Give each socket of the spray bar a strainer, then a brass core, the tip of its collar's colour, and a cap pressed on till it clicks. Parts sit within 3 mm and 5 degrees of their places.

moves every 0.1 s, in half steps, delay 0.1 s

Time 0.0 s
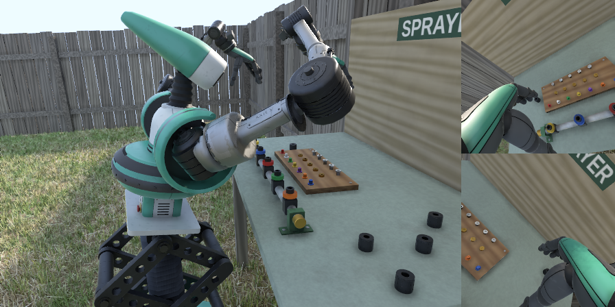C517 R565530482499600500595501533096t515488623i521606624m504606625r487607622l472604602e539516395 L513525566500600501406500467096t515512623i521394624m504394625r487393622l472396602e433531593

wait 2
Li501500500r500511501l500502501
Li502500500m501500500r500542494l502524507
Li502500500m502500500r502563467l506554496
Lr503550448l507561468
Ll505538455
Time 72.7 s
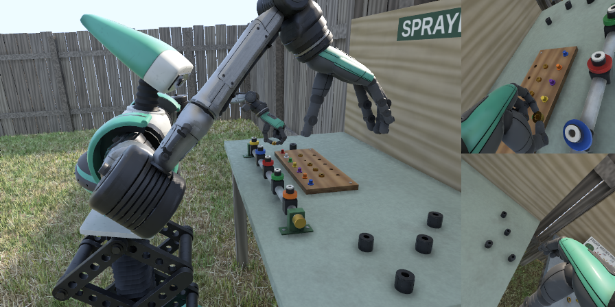C517 R543530380500600500599500511096t515488623i521606624m504606625r487607622l472604602e466539344 L538591565501600501414500551007t518469607i518438608m506456564r490459557l478459551e436551596

L442482487
L468492493
hold
hold
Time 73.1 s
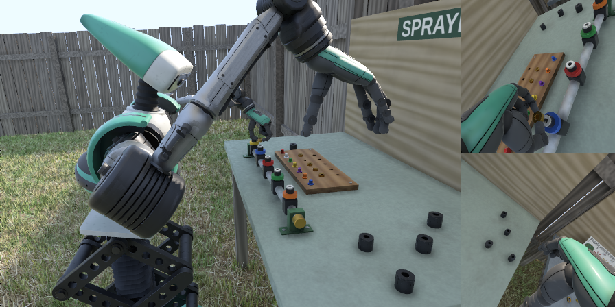C517 R543530380500600500599500511096t515488623i521606624m504606625r487607622l472604602e466539344 L526586562501600501414500551008t518469607i518438608m506455563r490458556l478458551e424548596

hold
L501510502493500500500
L501522502490500500500
L501524502492500498500
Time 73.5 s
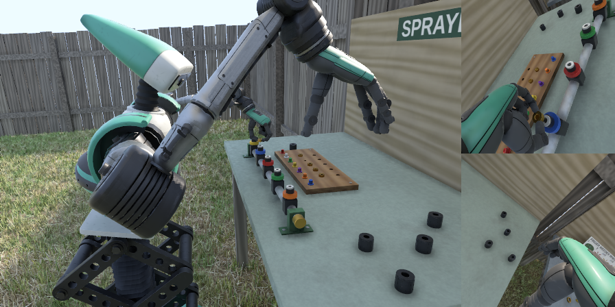C517 R543530380500600500599500511096t515488623i521606624m504606625r487607622l472604602e466539344 L526587562500600499414501551008t518469607i518438608m506455563r490458556l478458551e424549596

L500518500
L500512500
L499508498
hold
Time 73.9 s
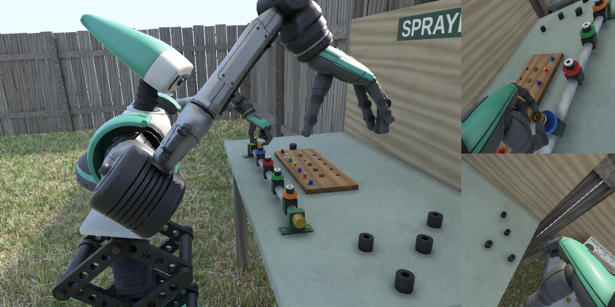C517 R543530380500600500599500511096t515488623i521606624m504606625r487607622l472604602e466539344 L526591562501600495414503551008t518469607i518438608m506455563r490458556l478458551e423549596

hold
hold
Lt500499499i500503498
Lt500501500i500501500
Li500499500
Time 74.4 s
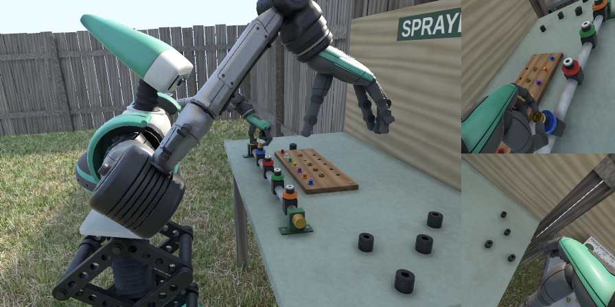C517 R543530380500600500599500511096t515488623i521606624m504606625r487607622l472604602e466539344 L526592562501600495414503551008t518469606i518438608m506455563r490458556l478458551e423549595

Lt500502500i500498500
Lt500502500i500498500
Lt500503500i500497500
Lt499508500i499492500m500501504r500500503l500501503
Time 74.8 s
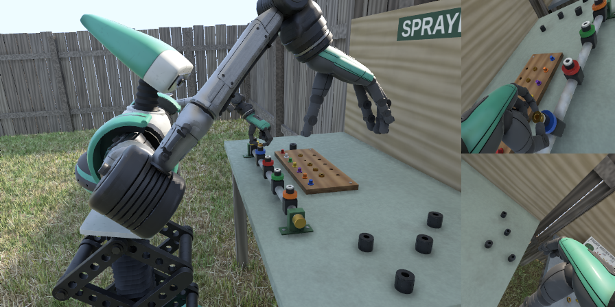C517 R543530380500600500599500511096t515488623i521606624m504606625r487607622l472604602e466539344 L526592562501600495414503551011t518472606i518436608m506455563r490458556l478458551e423549595

Lt499508501i499491500m500500506r500501504
Lt499506500m500500506r500503504l501502506
Lm500500506r500501505l500501503
Lt500500499m500501505l501502503
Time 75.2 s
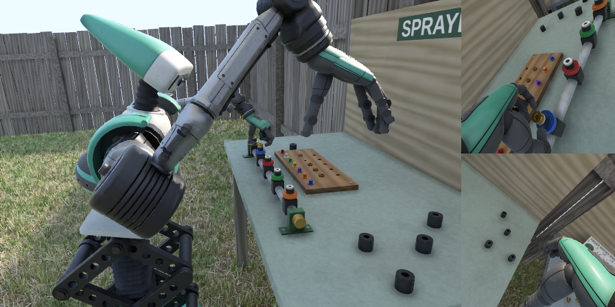C517 R543530380500600500599500511096t515488623i521606624m504606625r487607622l472604602e466539344 L526592562501600495414503551024t517480607i517427608m506455569r490460560l478460555e423549595

Lm500501504r500500504l501501503
L500492500i499500499r500500502
L500480500r500500502
L505468504l500500501
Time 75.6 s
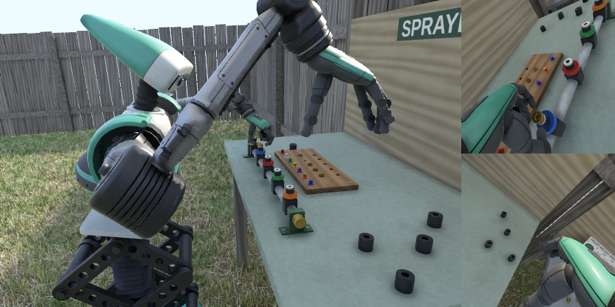C517 R543530380500600500599500511096t515488623i521606624m504606625r487607622l472604602e466539344 L526591562501600495414503551023t517480606i516426608m506457574r490460565l479461559e423549596

L513464508r500500501
L532474519503500501500
L560496534
L578522543503500501500
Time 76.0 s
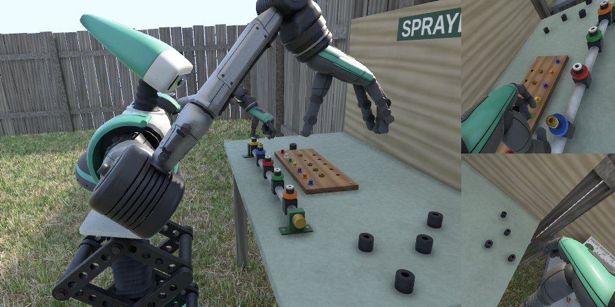C517 R543530380500600500599500511096t515488623i521606624m504606625r487607622l472604602e466539344 L530585564501600496414503551023t517480606i516426607m506457574r490460566l479461559e427549596

L583538547503500501500e574510498
L581546546
L578548546504500499500
L577554544
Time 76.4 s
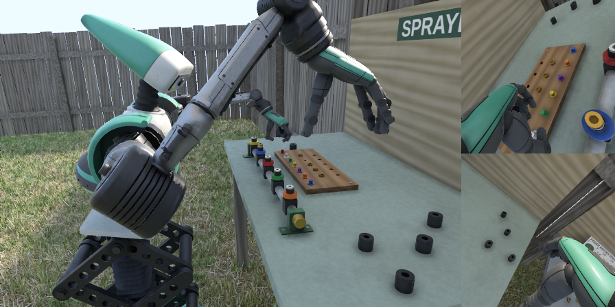C517 R543530380500600500599500511096t515488623i521606624m504606625r487607622l472604602e466539344 L547593574500600497414501551023t517480606i516426607m506457574r490460566l479461559e442551595

L578554546
L578552546503500498500
L577550544504500499500
L568540538
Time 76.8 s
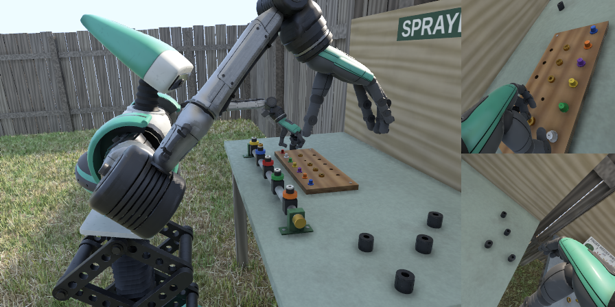C517 R543530380500600500599500511096t515488623i521606624m504606625r487607622l472604602e466539344 L563603583500600498414500552023t517480606i516426607m506457574r490460566l479461559e459555590

L553528531
L534514521503498498500
hold
L502500503503500498500
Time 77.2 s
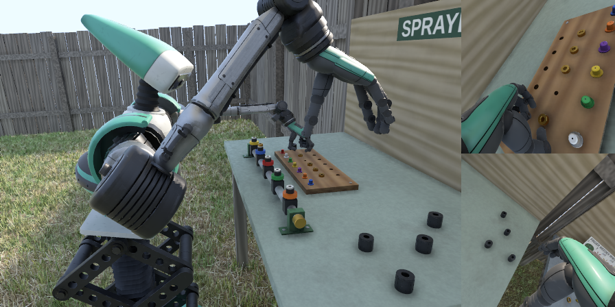C517 R543530380500600500599500511096t515488623i521606624m504606625r487607622l472604602e466539344 L573609588499600499414500551023t517480606i516426607m506457574r490460566l479461559e473558582

hold
hold
L500514500t500495500i500505500
L500528500e502504499
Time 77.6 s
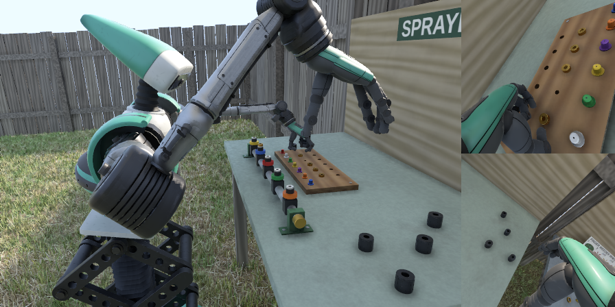C517 R543530380500600500599500511096t515488623i521606624m504606625r487607622l472604602e466539344 L573609588500600500414500551023t517480606i516426607m506457574r490460566l479461559e473558582

L500530500i500505500
L500522500t500498500i500505500
L500512500i500505500
Lt501498500i501505500
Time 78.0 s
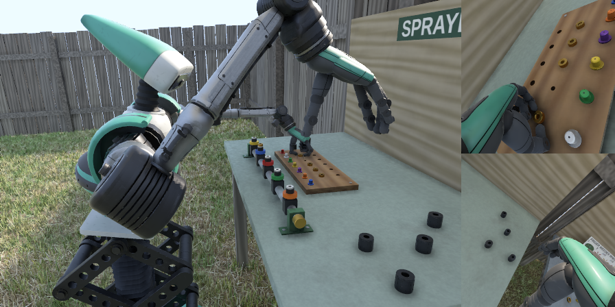C517 R543530380500600500599500511096t515488623i521606624m504606625r487607622l472604602e466539344 L573614588500600500414500551015t517475606i517433607m506457574r490460566l479461559e473559582

L498502501t501497500i501504500
Lt501496500i501504500
Lt500496500i500504500
Lt500496500i499500500
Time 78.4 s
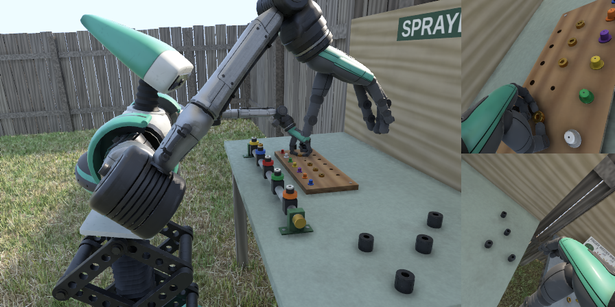C517 R543530380500600500599500511096t515488623i521606624m504606625r487607622l472604602e466539344 L573614588500600500414500551009t518472606i518438607m506457574r490460566l479461559e474559582

Lt500500499i500501499
L500494500t500498498i500503498m500500497r500500497l500499498
L500484500i501504498l501500497
L494468502500504500500t501496499i501505499m500500497r500500497l501499497
